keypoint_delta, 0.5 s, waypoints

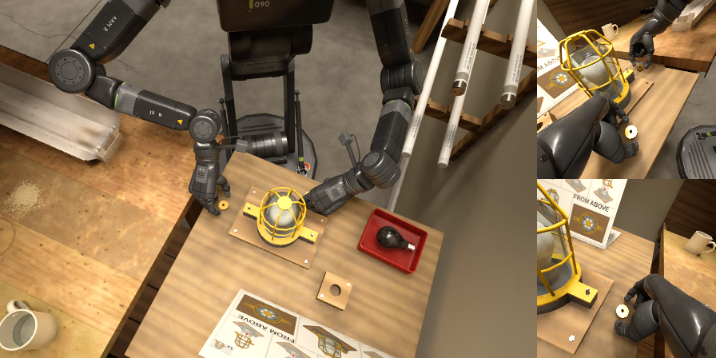R -86 929 340, 32 94 -13, -40 0 -92, 25, tips 15 19 124, 15 75 126, 7 44 74, -10 40 66, -21 39 60. L 154 928 366, -20 94 28, 81 0 59, 24, tips 15 -19 124, 16 -74 125, 6 -43 74, -10 -40 66, -21 -39 60. Base. Camera 947, 4 91 40, 100 -4 0

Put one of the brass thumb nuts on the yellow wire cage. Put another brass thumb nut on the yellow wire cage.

R500513500499499494502499503t500499500i500500500m500500500r500501499l500500500 L497514499502500501501500502t500499500i500501500m500499500r500500500l500500499 B500500500
